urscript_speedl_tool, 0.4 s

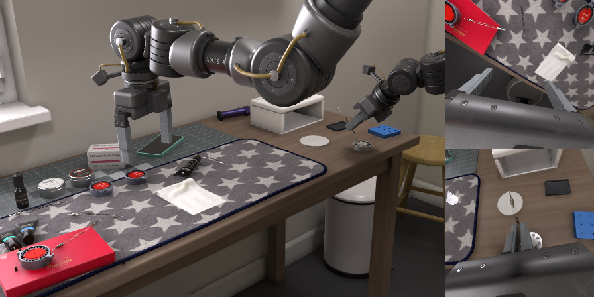R 333 479 1354, -47 74 47, 71 0 71, 6. L -157 364 946, 0 100 0, 50 0 86, 110. Camera 546, -1 37 93, 100 4 0

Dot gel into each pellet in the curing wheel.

speedl(in_tool([-0.024, 0.011, -0.014, 0.00, 0.00, 0.00]), a=5) # right
rq_move(255) # right
speedl(in_tool([0.000, 0.000, 0.000, 0.00, 0.00, 0.00]), a=5) # left
rq_move(0) # left
